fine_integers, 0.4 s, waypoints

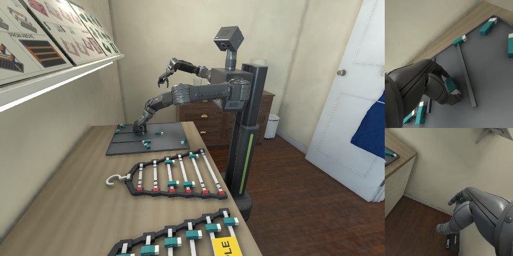R 441 -403 223, 0 0 -100, 96 -26 0, 36, tips 13 6 105, 12 72 106, 5 36 62, -8 34 56, -18 33 50. L 612 22 21, 0 0 -100, -94 -34 0, 30, tips 13 -9 105, 12 -66 105, 5 -37 62, -9 -34 55, -18 -33 50. Base. Camera 500 1042 523, -19 -89 -42, -98 20 4
44070,-40332,22257,-24955,-19067,-49,3559,1272,602,10462,1248,7221,10557,520,3622,6199,-812,3375,5554,-1769,3315,4977,61215,2156,2055,-25677,18043,-21,2963,1286,-922,10480,1244,-6615,10539,507,-3673,6224,-854,-3417,5526,-1810,-3259,4996,0,0,0

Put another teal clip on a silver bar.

44077,-40314,22258,-24958,-19070,-26,3596,1281,591,10489,1249,7238,10556,521,3622,6209,-814,3376,5564,-1835,3313,4898,61172,2225,2777,-25676,18044,-25,1255,1393,-2640,10254,1395,-4953,10225,508,-3682,5765,-854,-3416,5226,-1709,-3359,4717,0,7,-1
